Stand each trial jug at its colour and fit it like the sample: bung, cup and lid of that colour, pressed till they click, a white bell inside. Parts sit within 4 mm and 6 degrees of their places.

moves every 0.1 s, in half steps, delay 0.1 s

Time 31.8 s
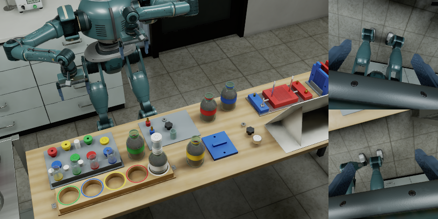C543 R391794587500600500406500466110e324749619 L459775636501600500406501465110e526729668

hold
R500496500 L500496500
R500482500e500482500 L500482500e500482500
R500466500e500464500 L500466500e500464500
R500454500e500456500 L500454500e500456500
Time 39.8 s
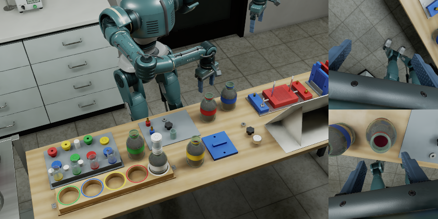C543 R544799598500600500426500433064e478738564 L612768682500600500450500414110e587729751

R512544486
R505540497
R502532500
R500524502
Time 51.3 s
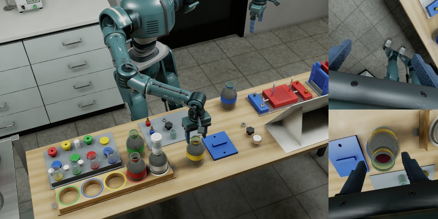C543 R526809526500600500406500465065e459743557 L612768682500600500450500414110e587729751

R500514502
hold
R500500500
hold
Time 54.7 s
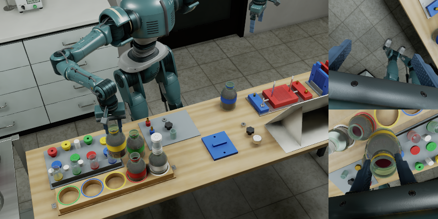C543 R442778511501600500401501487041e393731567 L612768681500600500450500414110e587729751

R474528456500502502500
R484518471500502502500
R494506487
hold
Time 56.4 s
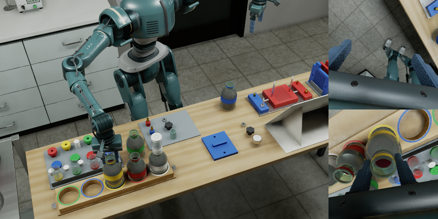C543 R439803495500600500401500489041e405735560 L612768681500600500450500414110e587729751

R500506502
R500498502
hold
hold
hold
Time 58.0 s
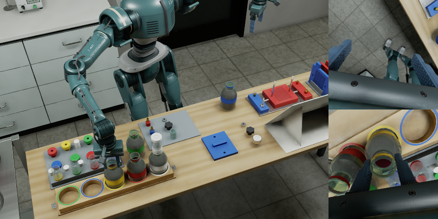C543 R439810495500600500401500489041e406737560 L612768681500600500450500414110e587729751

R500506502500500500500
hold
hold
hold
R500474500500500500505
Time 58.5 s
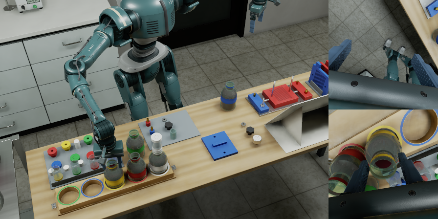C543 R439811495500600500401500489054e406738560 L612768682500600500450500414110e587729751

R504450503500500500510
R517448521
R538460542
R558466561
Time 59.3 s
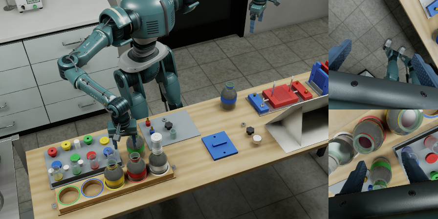C543 R455796512500600499401500489064e400734563 L612768682500600500450500414110e587729751

R579484580e520490487
R577486580e528494486
R577490580e537500483
R580492578e545498480
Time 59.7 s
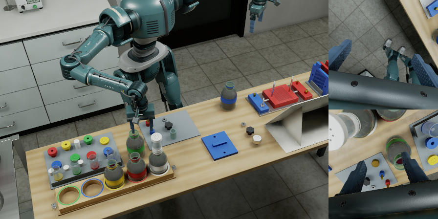C543 R474792531500600499401500490064e406733560 L612768682500600500450500414110e587729751

R580496578e554498477
R580500578e562500479
R581502580e570500480
R580504578
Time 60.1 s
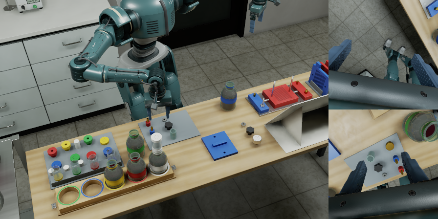C543 R492792549500600500401500490064e420732555 L612768682500600500450500414110e587729751

R580508576
R580510576
R582510576
R582512576e599504502
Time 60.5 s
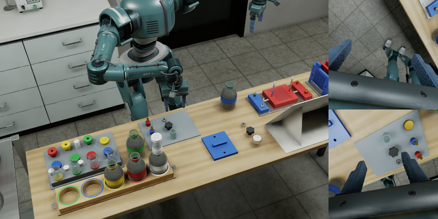C543 R510793565500600500401500490064e439734553 L612768681500600500450500414110e587729751

R580512576e598500508
R580510576 Le500500500
R582508576
R582504578
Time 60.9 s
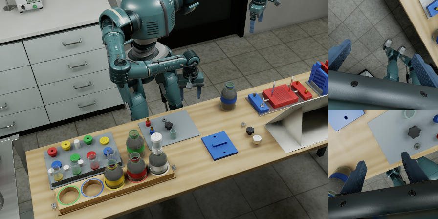C543 R525796580500600500401500490064e455734555 L612768682500600500450500414110e588730751

R580504578
R580500578
R580500578
R580498578
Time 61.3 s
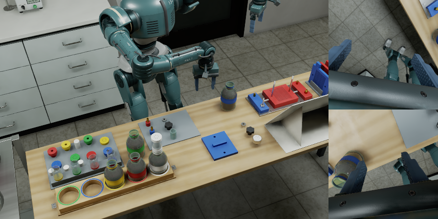C543 R543796597500600500401500490064e477736563 L612768682500600500450500414110e587729751

R580498578
R578500576e578500574
R573504571e572496577
R558504557e553504566
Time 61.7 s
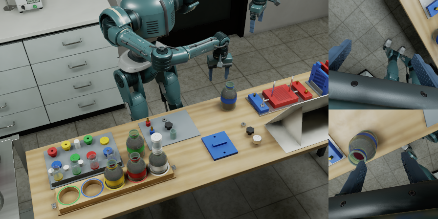C543 R561796614500600500401500490064e495737578 L612768682500600500450500414110e587729751

R541504540e534506547
R519502519
R507502505
hold
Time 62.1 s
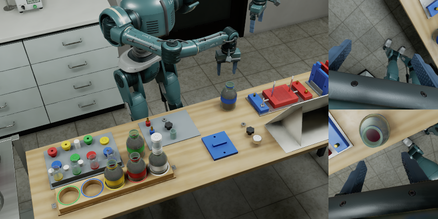C543 R570797623500600500401500490064e504737589 L612768682500600500450500414110e587729751

hold
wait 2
R500502498
hold
hold
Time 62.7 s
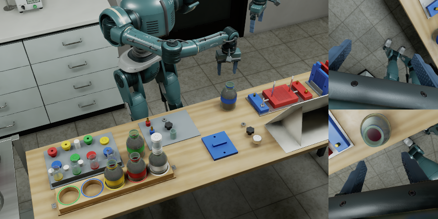C543 R570797623501600500401501489064e504737589 L612768682500600500450500414110e587729751

R500500498
hold
hold
R509508479
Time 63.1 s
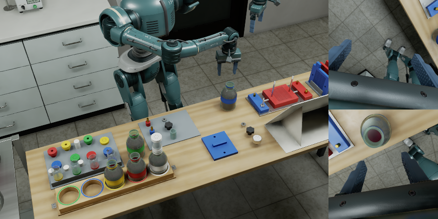C543 R570797623501600500401501489064e504737589 L612768682500600500450500414110e587729751

R518518460
R518532458
R517544468
R510546483
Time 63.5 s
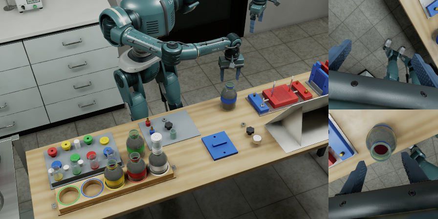C543 R574803615500600500401500490064e504740589 L612768681500600500450500414110e587729751

R503542494
R500536498500500500500
R500526500
R500514500
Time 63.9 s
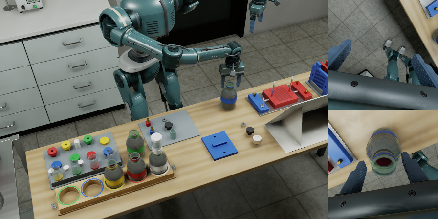C543 R574812614500600500401500489064e504746591 L612768682500600500450500414110e587729751

hold
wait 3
R500500500500500500468
hold
hold
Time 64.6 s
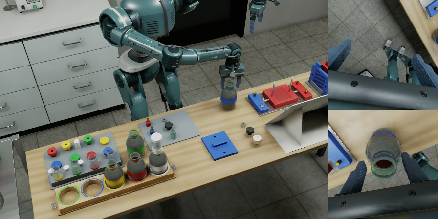C543 R574812614500600500401500489059e504746591 L612768682500600500450500414110e587729751

hold
hold
hold
hold
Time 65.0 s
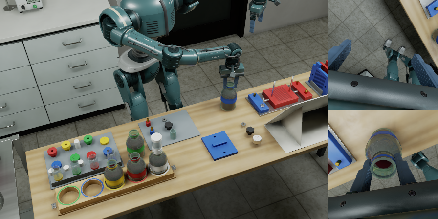C543 R574812614500600500401500489041e504746591 L612768682500600500450500414110e587729751

hold
R500474500
R498448498500498500500e498464488
R484420488500494500500
R466406473500492500500
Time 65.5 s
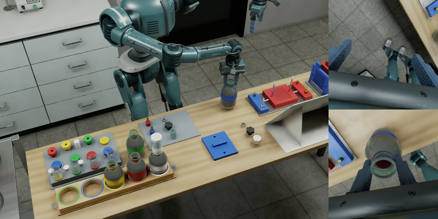C543 R573803613500600500401500487041e503740588 L612768682500600500450500414110e587729751

R446410456500492500500
R429426443500492500500
R420446436500490500500e426472423
R417454433500490500500e419472430
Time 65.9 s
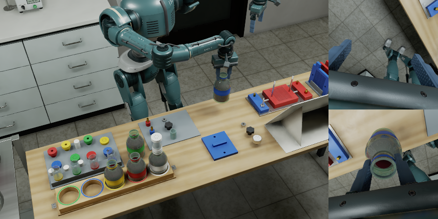C543 R561789604500600500402500482041e494734577 L612768681500600500450500414110e587729751

R413462431500490500500e412478435
R411468431500490500500e409484442
R411472429500492500500e406490450
R411476429500492502500e403492458
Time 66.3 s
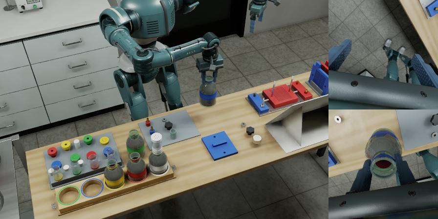C543 R540782587501600500403501474041e470729560 L612768681500600500450500414110e587729751

R411478429500490502500e402490466
R411480429500490500500
R411480429500490500500
R411480429500490500500
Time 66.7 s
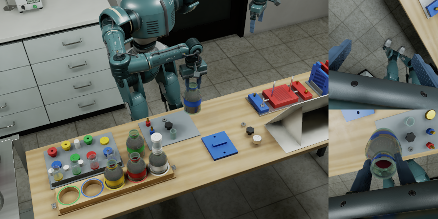C543 R521778572500600500406500467041e448728554 L612768681500600500450500414110e587729751

R411480431498490500500
R411480431498492502500
R411478431500492502500e406492509
R413478431500490500500e413492514
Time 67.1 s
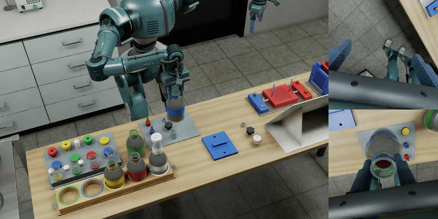C543 R501775556500600500408500460041e427728554 L612768681500600500450500414110e587729751

R413480431500490500500e417496518
R415480431500492500500
R422480438500492500500
R433480448500492502500
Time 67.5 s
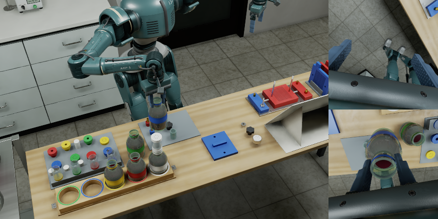C543 R484772543500600500411500455041e414728557 L612768681500600500450500414110e587729751

R449484460500494502500
R466488471
R482492485
hold
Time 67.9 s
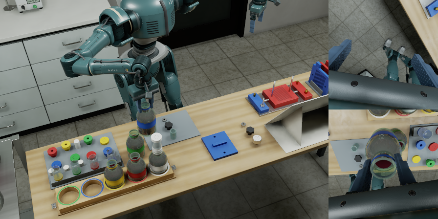C543 R474770535500600500413500451041e406729560 L612768681500600500450500414110e587729751

hold
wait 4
R502494502
hold
R500494502
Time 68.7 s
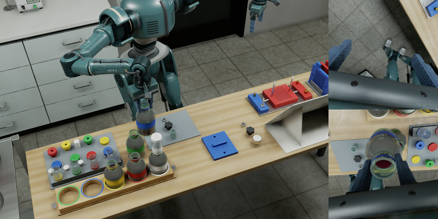C543 R474770535500600500413500451041e406729560 L612768681500600500450500414110e587729751

hold
hold
B501496494
B502490485
B504484474
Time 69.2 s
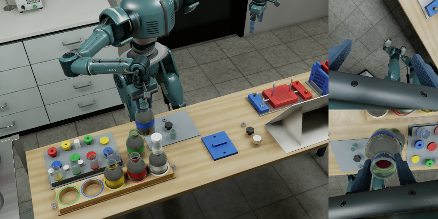C543 R471769534499600500412500453041e402729560 L611768678500600500448500415110e588729747

B506478464
B507472456
B507468450
B508466446
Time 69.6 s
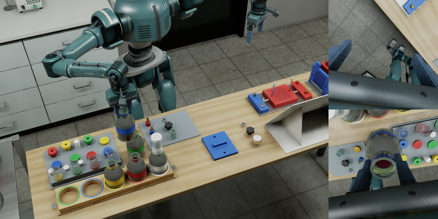C543 R445770526500600500406500465041e381729560 L603768650500600500438500422110e589729722

B508466445
B508466446
B507468449
B507471454
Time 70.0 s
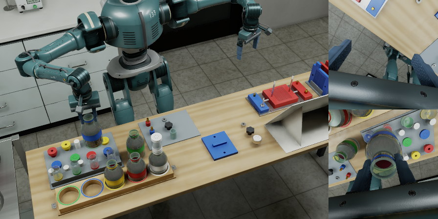C543 R411770520500600500402500481041e354729565 L587768616500600500426500433110e585729690

B506476461
B505482470
B503488480
B501494491
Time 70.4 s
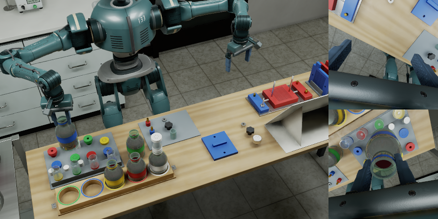C543 R391770519500600500400500490041e338729569 L576767598500600500420500441110e581729672

hold
hold
hold
hold
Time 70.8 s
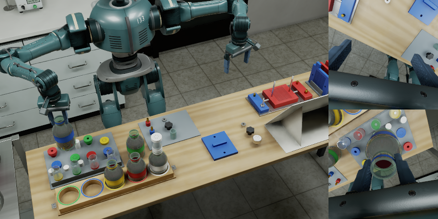C543 R391770519500600500400500490041e338729569 L576768598500600500419500441110e581729671

hold
R509514479
R519534457
R527550439500498500500
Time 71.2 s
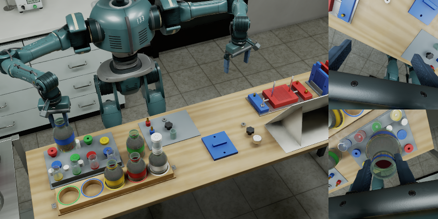C543 R393774514500600500400500490041e341729566 L576768598500600500419500441110e581729671

R527552432
R522544444
R517530462
R509512481500498500500
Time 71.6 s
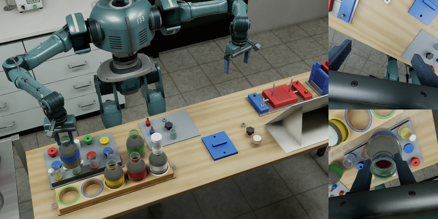C543 R397784503500600500401500489041e348732560 L576768598500600500419500441110e581729671

hold
hold
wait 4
R502492501
hold
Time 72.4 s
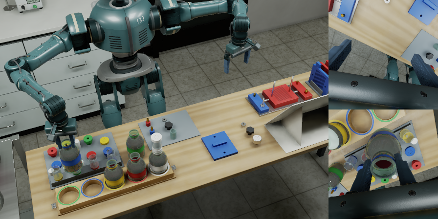C543 R398785501500600500401500489041e350733558 L576768598500600500419500441110e581729671

hold
R500496500
R501496498
R515500488
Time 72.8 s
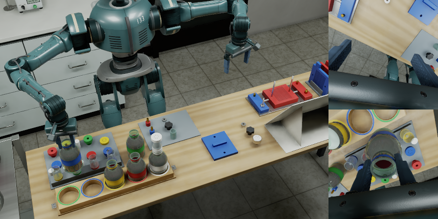C543 R398785501500600500401500489041e350733558 L575768598500600500419500441110e581729671

R532508475
R551518459
R563526451e572506460
R560534454e570506466
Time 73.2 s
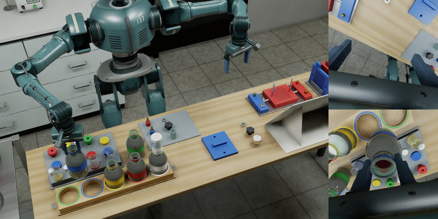C543 R408789493500600500401500489041e361734551 L576768598500600500419500441110e581729671

R550538463
R532536475
R521530484
R507524494
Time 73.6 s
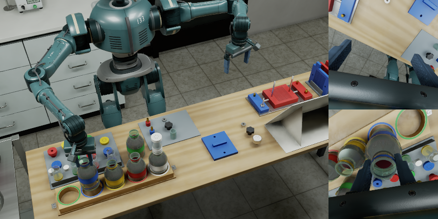C543 R415798487499600500401500489041e372738547 L576768598500600500419500441110e581729671

R504520499
R499518502
R501516502
R500506500
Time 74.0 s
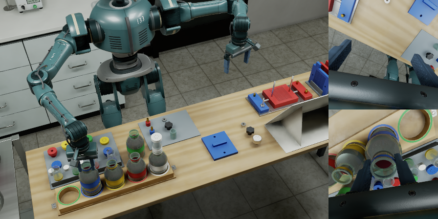C543 R416804486500600500401500489041e373740547 L576768598500600500419500441110e581729671

hold
R501494502
hold
R500498500
R500510500
R501522502
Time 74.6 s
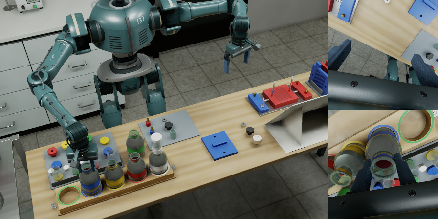C543 R416805486500600500401500489041e373741547 L576768598500600500419500441110e581729671

R501524502
R501520502499500498514
R501510502
hold
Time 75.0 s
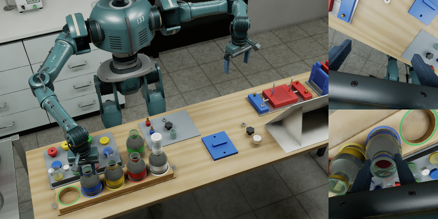C543 R416810486500600500401500489048e373743547 L576768598500600500419500441110e581729671

hold
hold
hold
hold
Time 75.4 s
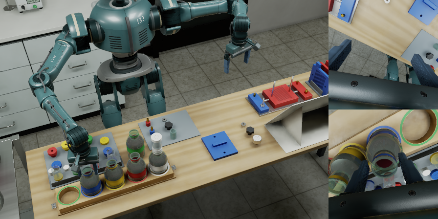C543 R416810487500600500401500489055e373743547 L576768598500600500419500441110e581729671

hold
hold
R500502500
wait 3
R499474498500500500505
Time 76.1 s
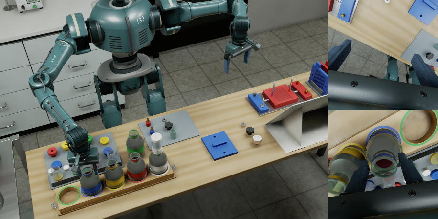C543 R416810487500600500401500489055e373743547 L576768598500600500419500441110e581729671

R503450503500500500510
R517452522e489472499
R533468545
R548476568
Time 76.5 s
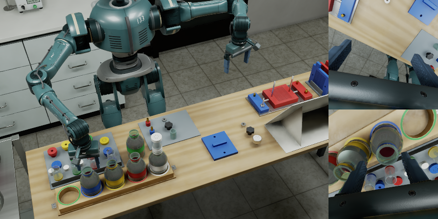C543 R419802490500600500401500489065e372740547 L576767598500600500419500441110e581729671

R560480583
R566482588
R566486590
R566490590e513492494
